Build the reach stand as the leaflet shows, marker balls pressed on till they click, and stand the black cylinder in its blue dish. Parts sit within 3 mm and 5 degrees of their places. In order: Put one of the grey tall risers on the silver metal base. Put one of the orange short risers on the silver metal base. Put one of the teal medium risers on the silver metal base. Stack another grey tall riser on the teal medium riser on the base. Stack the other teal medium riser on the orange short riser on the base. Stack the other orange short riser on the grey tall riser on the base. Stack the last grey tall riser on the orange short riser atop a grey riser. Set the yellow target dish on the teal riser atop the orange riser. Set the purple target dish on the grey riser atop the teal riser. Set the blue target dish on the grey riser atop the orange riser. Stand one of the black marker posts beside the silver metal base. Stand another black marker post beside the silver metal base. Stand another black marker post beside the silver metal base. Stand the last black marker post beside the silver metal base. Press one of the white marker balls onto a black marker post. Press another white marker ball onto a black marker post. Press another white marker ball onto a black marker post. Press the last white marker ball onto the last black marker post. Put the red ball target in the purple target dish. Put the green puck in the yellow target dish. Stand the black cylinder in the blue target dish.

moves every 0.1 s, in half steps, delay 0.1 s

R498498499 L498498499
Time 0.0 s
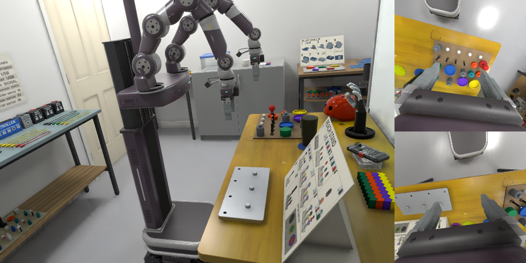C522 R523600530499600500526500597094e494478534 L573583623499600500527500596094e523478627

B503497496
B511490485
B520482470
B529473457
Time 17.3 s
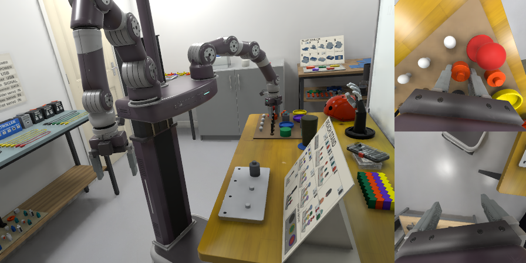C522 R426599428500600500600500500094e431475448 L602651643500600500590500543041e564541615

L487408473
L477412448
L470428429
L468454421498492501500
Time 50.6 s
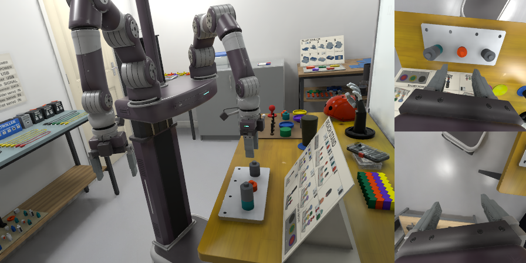C522 R426600427500600500600500500094e430475447 L534614466500600499543501590058e521500505

L543508599502516501500
L545508600502516501500
L545508600502516499500
L543510601502514499500
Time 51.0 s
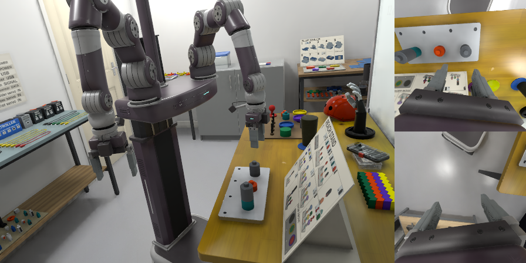C522 R426600427500600500600500500094e430475447 L544615487500600499555501584058e529495513

L543510601502514499500
L545510602502514499500
L545510602502516499500
L545508600501516498500
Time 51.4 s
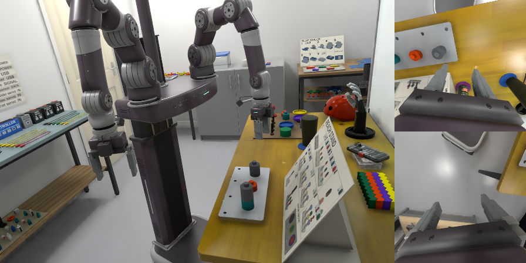C522 R425600427500600500600500500094e430475447 L553618508500600500564501577058e538493523

L543508601501514498500
L545508602502514499500
L545510602502516499500
Re501500498 L545510602502516501500e538510573
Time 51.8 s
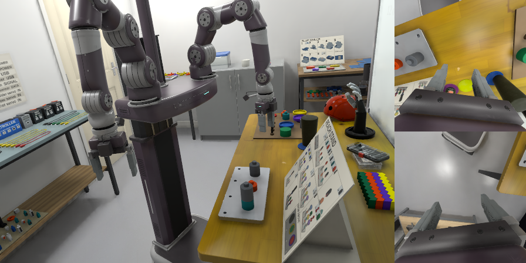C522 R425600427500600500600500500094e430475446 L563620530500600499572500569058e549494536

L545508602502514501500
L545508602502514499500
L543510601502516499500
L545510602502516499500
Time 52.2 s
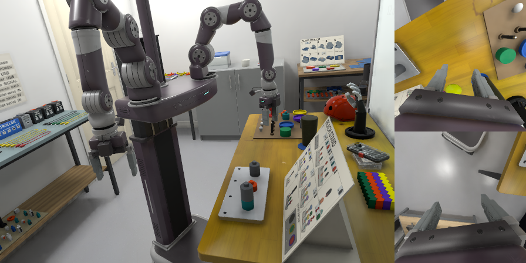C522 R426599428500600500600500500094e430475446 L573622551500600499580501560058e557496553

L545510602502514499500
L543508601502514499500
L543508601502514499500
L543508601502514499500
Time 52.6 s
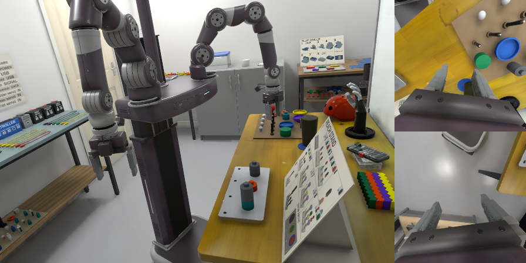C522 R426599428500600500600500500094e430475446 L582624572500600499586501551058e562499570

L545508602502516499500
L543508601502516499500
L541510599502514501500
L536510587502514501500
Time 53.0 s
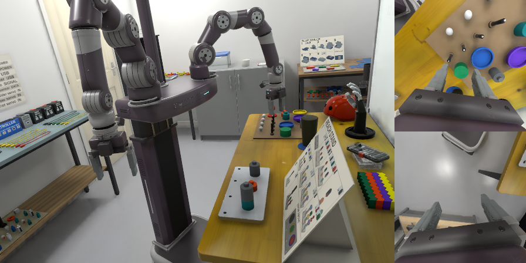C522 R426599428500600500600500500094e430475446 L592626594500600499592501540058e564504585

L530510571502512499500
L522514550
L512518530
L506512514
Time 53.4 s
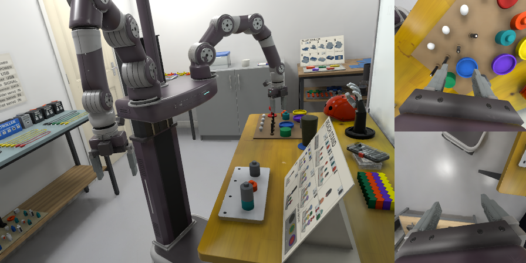C522 R426599428500600500600500500094e430475446 L598629607500600499594501534058e566510594

hold
hold
hold
hold
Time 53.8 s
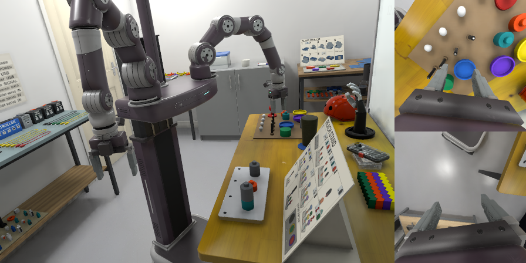C522 R426599428500600500600500500094e430475446 L598630608500600500594500534058e566512595

hold
L498498499
hold
L499500498
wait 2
B500501500
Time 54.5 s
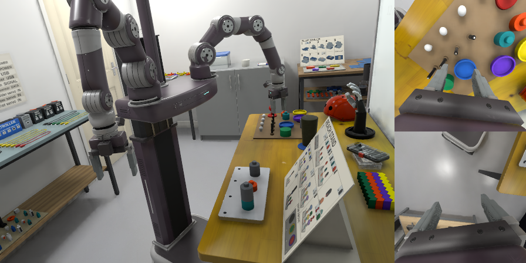C522 R426599428500600500600500500094e430475446 L598631608500600500594500534058e566512595

B499509500
L499498502 B498523500
B497537500
B495547500
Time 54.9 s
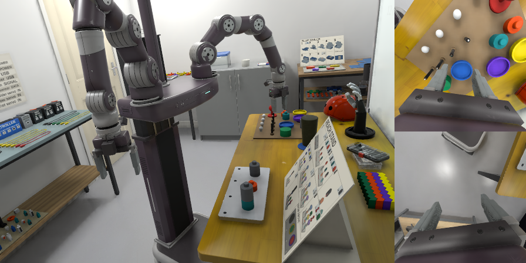C522 R428600432500600501600500500094e433475450 L601629613501600500594499534058e569512599

B495552500
B495551500
B496544500
B497531500
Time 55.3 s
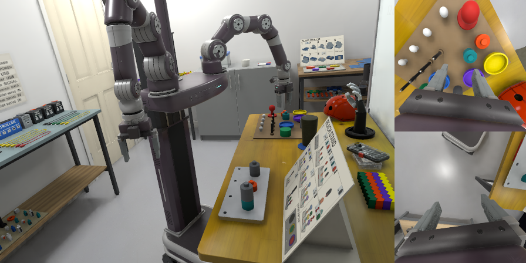C522 R442599453500600500600500500094e445475469 L615631633500600499594500534058e581512618

B499515500
hold
hold
hold
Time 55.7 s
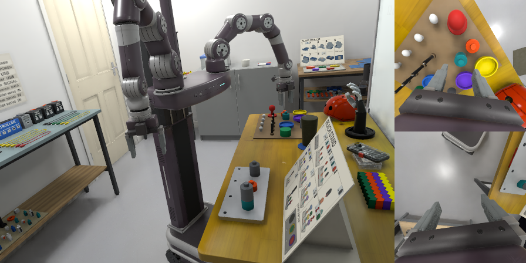C522 R445600457500600500600500500094e449475475 L618630637500600500594500534058e585512624

hold
hold
hold
hold
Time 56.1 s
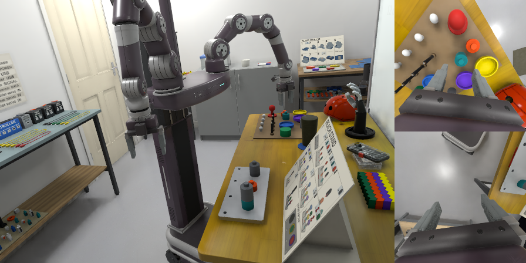C522 R445599457500600500600500500094e450475476 L618631638500600500594500534058e585512625

hold
L499518502
L501540504
L501556504
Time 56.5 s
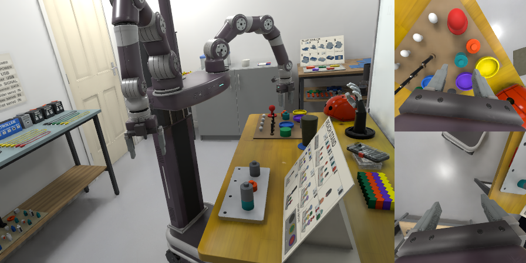C522 R445599457500600500600500500094e449475476 L618634638500600500594500534058e586514625

L501562504
L501558502
L500550500
L498536499
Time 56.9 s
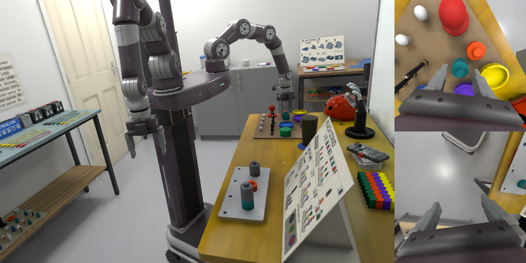C522 R445599457500600500600500500094e449475476 L618647638499600499594501534058e588526626

L498524499
L500510500
hold
hold
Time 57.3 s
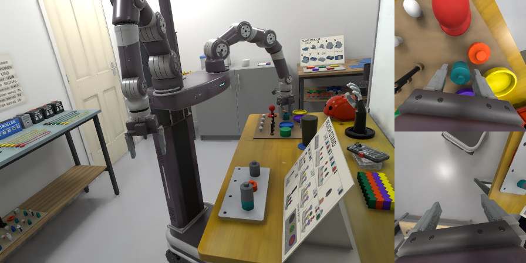C522 R445599457500600500600500500094e449475476 L618651638500600500594500534058e589532626

hold
L498500501500500500460
L499500502500500500460
L500498500500500500460
L498498499500500500490
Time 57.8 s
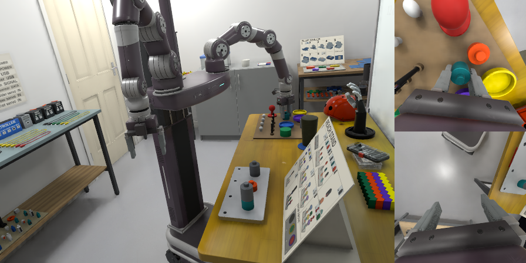C522 R445599457500600500600500500094e449475476 L618652639500600500594500534041e589532626

L498494499501500498490
L498476499501500498490
L497454497
L492428483
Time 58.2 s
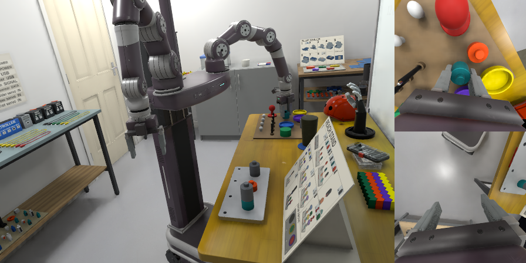C522 R445599457500600500600500500094e449475476 L618648638501600500594499534041e589529626

L482414466
L468428443
L461450425499498504500
L463472425499488502500
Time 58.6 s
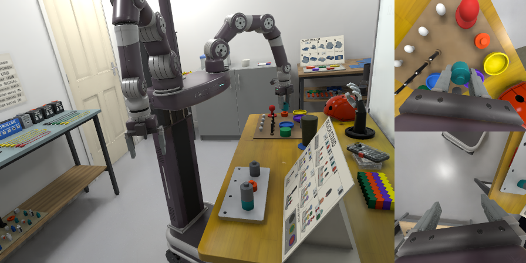C522 R445599457500600500600500500094e450475476 L613632629501600501594499534041e586513621

L463490430498480501500
L459498422498480501500
L454498411498482501500
L450498403498484501500
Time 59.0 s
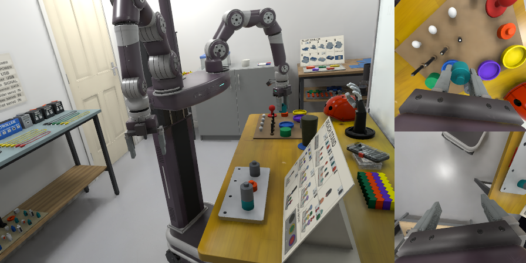C522 R445599457500600500600500500094e450475476 L605630612501600501588499547041e584506610

L448498403498486501500
L450500403498486501500
Re501500498 L452500404498486499500e470498421
Re501500496 L452498404500486500500e451500422
